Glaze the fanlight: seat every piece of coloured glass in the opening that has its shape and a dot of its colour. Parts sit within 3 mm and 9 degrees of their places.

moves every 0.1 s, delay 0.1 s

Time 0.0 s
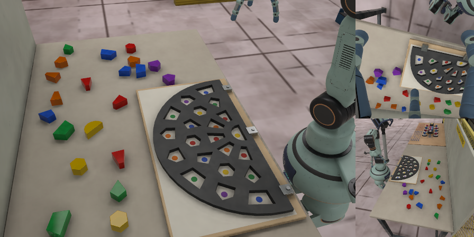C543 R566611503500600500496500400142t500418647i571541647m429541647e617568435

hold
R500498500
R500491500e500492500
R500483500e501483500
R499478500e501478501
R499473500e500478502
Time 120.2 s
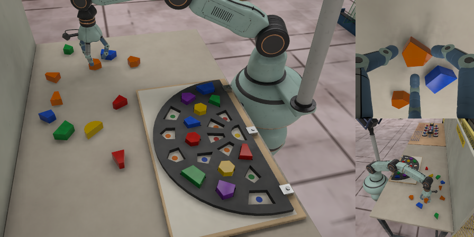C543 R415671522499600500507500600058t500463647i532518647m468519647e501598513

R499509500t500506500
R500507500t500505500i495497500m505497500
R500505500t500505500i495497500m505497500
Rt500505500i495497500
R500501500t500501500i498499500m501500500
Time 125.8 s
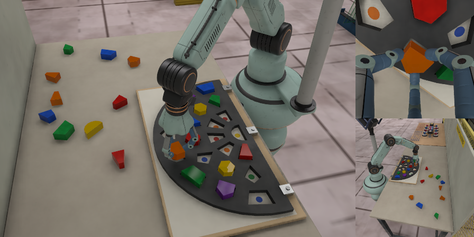C543 R500668398500600500552499414039t500473646i523513646m476514646e545565459

R500511500
R500507500
hold
hold
R500500500t500506498i492496497m509495497
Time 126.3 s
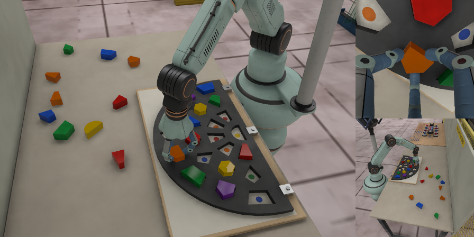C543 R500672398500600500552499414039t500473646i523513646m476514646e544567458

Rt500502499i497499499m503498499
Rt500499500i501501500m499501500
Rt500497500i503501500m497502500
Rt500495500i504502500m496502500
Rt500483500i515508500m486508500
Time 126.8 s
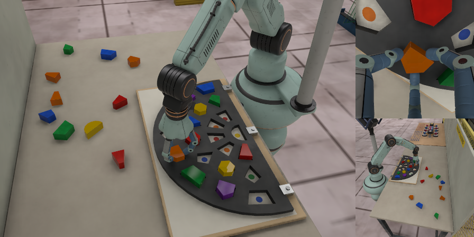C543 R500672398500600500552499414043t500471646i525514647m474515647e544567458

Rt500486500i513508500m488507500
Ri510506500
Rm497502500
hold
R500499500
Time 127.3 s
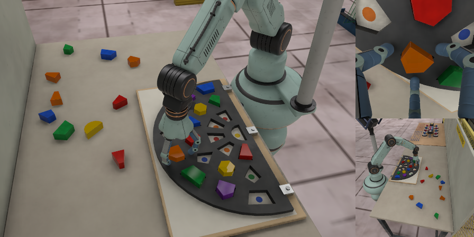C543 R500672398500600500552499414073t500456646i538522647m461522647e544567458

R500493500
R500488501
R497488506500504500500
R493492514500508500500
R486494526500514500500
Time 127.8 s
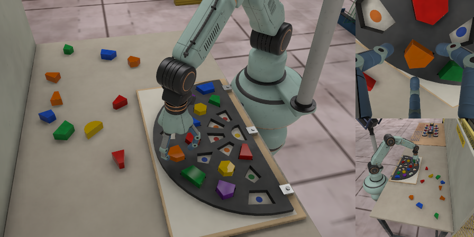C543 R499667399500600499548499412073t500456646i539522647m461522647e545565460

R480494537500521500500
R476494547500526500500
R473495553501530500500
R472496556501531500500
R471497556501531500500
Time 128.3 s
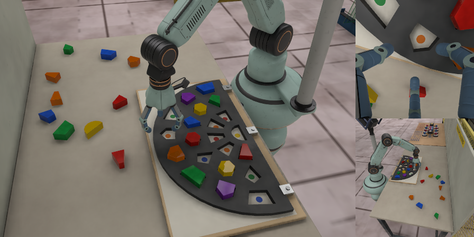C543 R487665423500600499504499400073t500456646i539522647m461522647e543560471

R471496555501531500500
R472497555501531500500
R472498555501531500500
R471499555501531500500
R471499555501531500500
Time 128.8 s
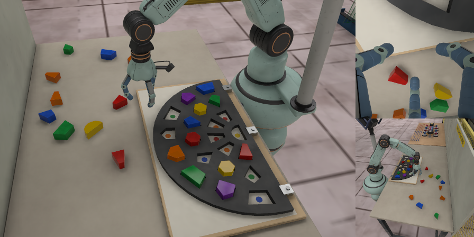C543 R471663453500600499448500415073t500456646i539522647m461522647e539558484

R471500556501531500500
R471500556500531500500
R472501555500531500500
R472502556501531500500
R471502555501531501500
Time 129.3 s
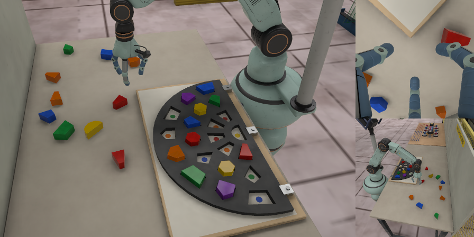C543 R455663484501600499409500459073t500456646i539522647m461522647e531560495

R472503554501531501500
R472504555501531500500
R472505555501531500500
R471506555501531500500
R472507556501531500500
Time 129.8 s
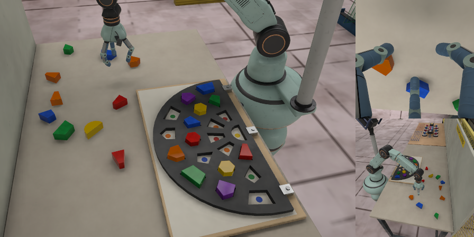C543 R439665514501600499402501518073t500456646i539522647m461522647e520569507

R473508554501530500500
R476509548501527501500
R481510537501521501500
R487509525501514501500
R492508514501508501500
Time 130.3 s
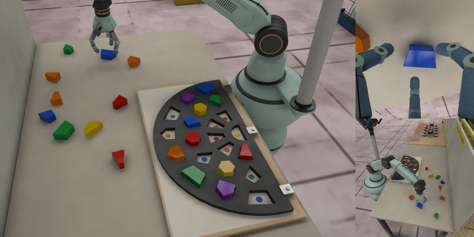C543 R427669539501600500422501563073t500456646i539522647m461522647e509585520

R497505507500504500500
R499502502500501500500
hold
hold
R501505498t500505500i496498500m504497500
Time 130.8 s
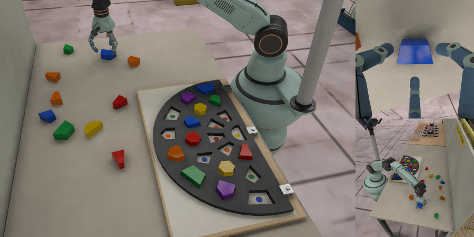C543 R425671542500600500425500567073t500456646i539522647m461522647e507589522

R501510498501499501500
R500510499t500505500i496498500m505497500
R500507500t500505500i496497500m505497500
R500504500t500505500i496497500m505497500
Rt500505500i496497500m505497500
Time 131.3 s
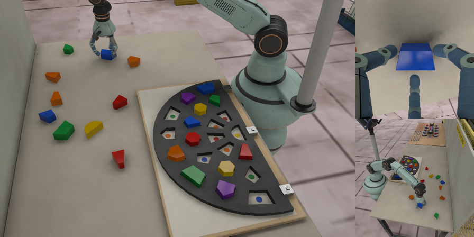C543 R425675542499600501425499566060t500462647i534519647m467519647e506590522

R500501500t500505500i495498500m505497500
Rt500499500i499500500m505497500
R500500500t500499500m505497500
Ri501499500m505497500
Rm505497500
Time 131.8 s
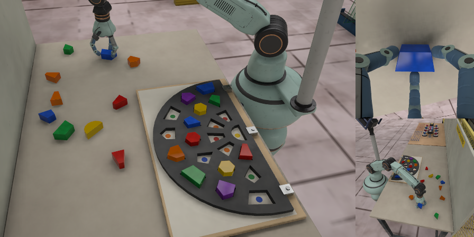C543 R425675542499600501425499566052t500464647i532519647m474515647e506590522

Rm505497500
Rm505497500
Rt500501500i499499500m501500500
Rt500505499i494497499m504498498
Rt500508498i489495497m508495496
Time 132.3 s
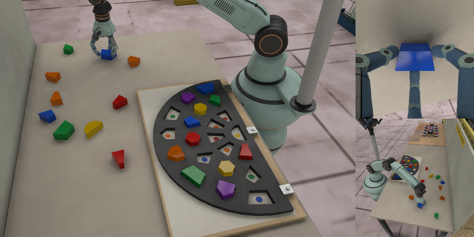C543 R425675541499600501425499566049t500464647i532518647m479512647e506590522

Rt500510497i487493496m511493494
hold
R500497500m511494495
R500494500
R500489500
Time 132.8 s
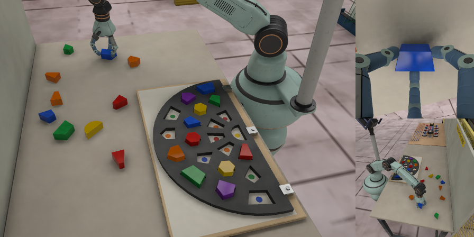C543 R425675541499600501425499566046t500466646i530518646m479511646e506590522

R500485500
R500482500
R500484500
R500490500
hold
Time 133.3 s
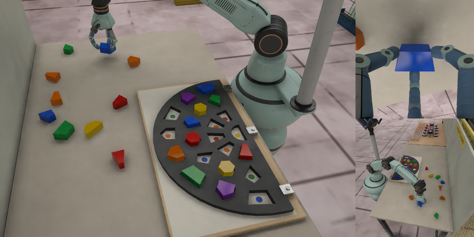C543 R425667541499600501425499566046t500466646i530518646m480512646e508587521

hold
hold
R504497494500497500500
R510495487500493500500i489492497m510495496
R518494475500487500500
R525494465500481500500
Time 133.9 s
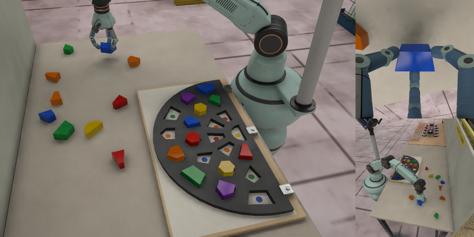C543 R427666539499600501422499562046t500466646i531518646m480512646e510584520

R532494456500476500500
R536495450500473499500
R538495448500472499500
R537496448500473499500
R537496448500473499500
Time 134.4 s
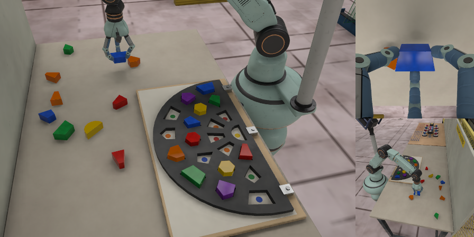C543 R445663515499600501402499521046t500466646i531518647m480512646e524566508

R537496448500472499500
R538496448500472499500
R538497448500472499500
R537497448500472499500
R537498449500472498500
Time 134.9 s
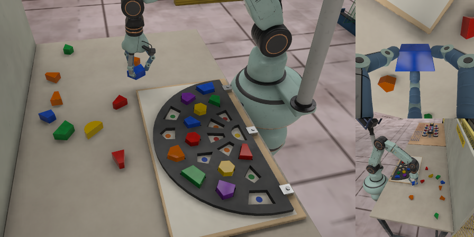C543 R465662486499600502405499469046t500466646i531518647m480512646e539555497

R537498449500472498500i489492496m509494496
R537498447499472499500
R537498448499473499500
R537498448500472498500
R537498447500472498500
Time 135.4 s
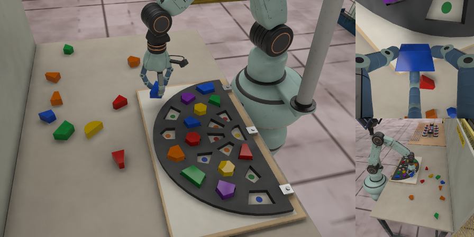C543 R486661458499600502434501425046t500466646i531517646m480512646e550550490

R537499447499472499500
R537500448499472499500
R538500448500472498500
R537500447500472498500
R537500447499473499500
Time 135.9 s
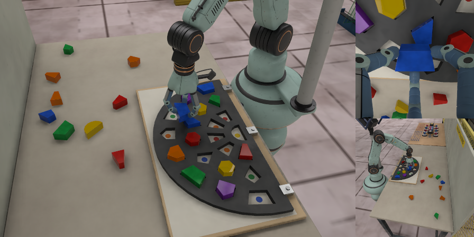C543 R507661430500600503482503402046t500466646i531517646m480511646e556550481

R538500447499473499500
R537500447499472498500
R537501447499472498500
R537502447499472499500
R537502448499472499500
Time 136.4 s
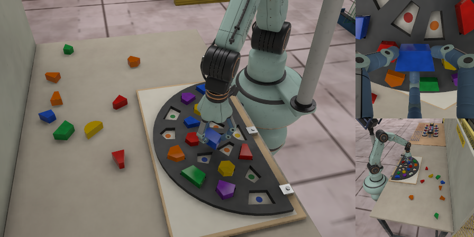C543 R528661402500600503535502406046t500466646i531517646m480511646e560555467

R537502448500473498500
R537502448500473498500
R536503449499473499500
R532504455499476499500
R526504465499481499500
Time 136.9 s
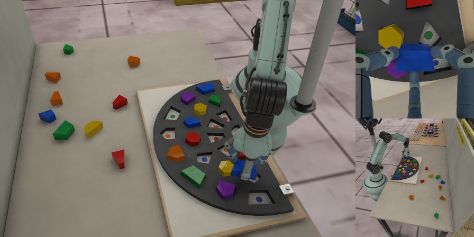C543 R548662373500600504578502437046t500465646i531517646m480511646e566565448

R517504477499487499500
R510504486499492499500
R504506494
R501508498
R500505500
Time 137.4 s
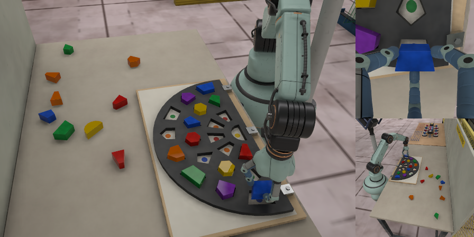C543 R557665361501600503590500456046t500465646i531517646m480511646e569572439

Ri489493496m508494496
hold
hold
R499500500
hold
